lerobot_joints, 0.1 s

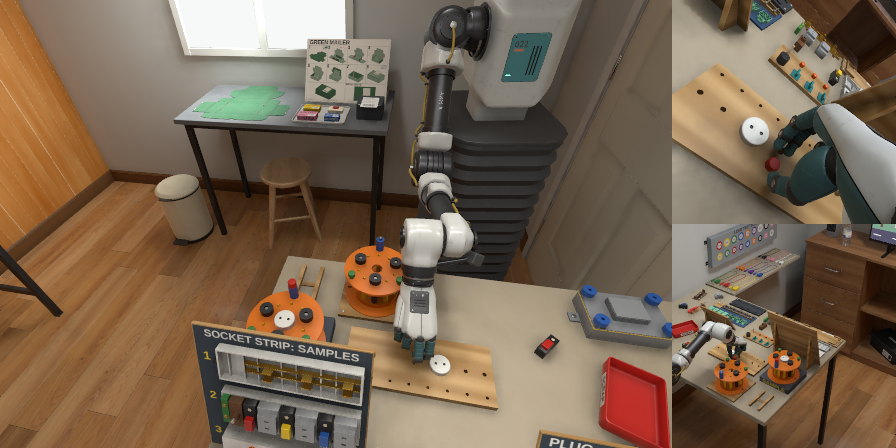R joints 29 5 74 2 -65 3, 603 -273 43, 0 0 -100, 100 -7 0, 26, tips 15 26 124, 24 67 125, 6 67 125, -10 40 66, -21 39 60. Torso joints 387. Base. Camera 978 -398 685, -76 -6 -65, -5 100 -4
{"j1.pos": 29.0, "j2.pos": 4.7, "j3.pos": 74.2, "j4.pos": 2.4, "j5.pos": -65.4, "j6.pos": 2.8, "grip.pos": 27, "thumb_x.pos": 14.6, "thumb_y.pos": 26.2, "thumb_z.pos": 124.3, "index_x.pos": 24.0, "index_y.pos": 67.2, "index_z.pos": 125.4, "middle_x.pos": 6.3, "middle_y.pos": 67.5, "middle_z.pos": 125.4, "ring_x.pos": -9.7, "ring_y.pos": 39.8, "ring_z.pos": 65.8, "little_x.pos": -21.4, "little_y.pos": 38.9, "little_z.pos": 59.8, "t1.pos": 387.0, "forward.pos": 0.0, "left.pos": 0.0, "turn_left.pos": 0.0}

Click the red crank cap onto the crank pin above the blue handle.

{"j1.pos": 28.8, "j2.pos": 4.7, "j3.pos": 73.0, "j4.pos": 2.1, "j5.pos": -64.1, "j6.pos": 3.3, "grip.pos": 18, "thumb_x.pos": 15.5, "thumb_y.pos": 30.2, "thumb_z.pos": 124.3, "index_x.pos": 24.0, "index_y.pos": 62.2, "index_z.pos": 125.4, "middle_x.pos": 6.3, "middle_y.pos": 62.5, "middle_z.pos": 125.4, "ring_x.pos": -9.7, "ring_y.pos": 39.7, "ring_z.pos": 66.2, "little_x.pos": -21.6, "little_y.pos": 38.8, "little_z.pos": 59.5, "t1.pos": 386.9, "forward.pos": 0.0, "left.pos": 0.1, "turn_left.pos": 0.0}
